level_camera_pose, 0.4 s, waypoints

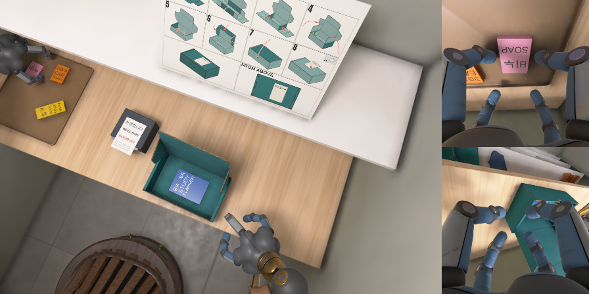R 46 993 -21, -36 83 42, -54 -56 63, 55, tips 0 -37 179, 38 0 178, 0 38 178, -37 0 179. L -700 1093 575, 13 95 28, -93 22 -30, 97, tips 0 58 179, 58 0 179, 0 -58 179, -58 0 179. Base. Camera 1134, 0 97 22, 100 0 0
R511748245464583542446444563055t500500500i500500500m500500500r500500500 L325773394513595528407522470097t500500500i500500500m500500500r500500500 B500500500

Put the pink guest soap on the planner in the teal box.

R511748245464583543446444563056 L325775394513595528407521470094t500498500i497500500m500502500r503500499
